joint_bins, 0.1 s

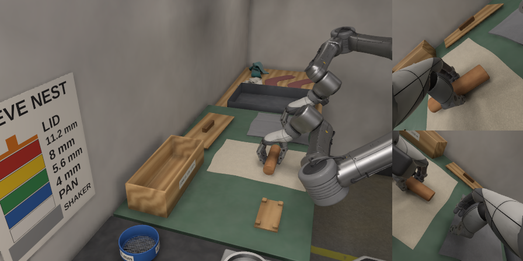R joints 71 63 -79 127 -138 75 -91, 516 -173 77, 0 0 -100, 100 0 0, 32, tips 15 27 134, 25 75 135, 6 75 135, -11 75 131. L joints 51 29 -75 115 18 -92 90, 571 5 18, 0 0 -100, -100 1 0, 33, tips 14 -25 134, 25 -74 135, 7 -74 135, -11 -75 131. Torso joints 753. Base. Camera 438 1148 710, 33 -83 -45, -93 -36 -2

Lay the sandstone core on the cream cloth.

128 127 128 128 127 129 129 78 128 128 128 128 128 128 128 128 128 128 128 128 128 128 128 128 128 128 128 46 128 140 132 129 122 130 128 124 129 128 126 128 128 128 128 128
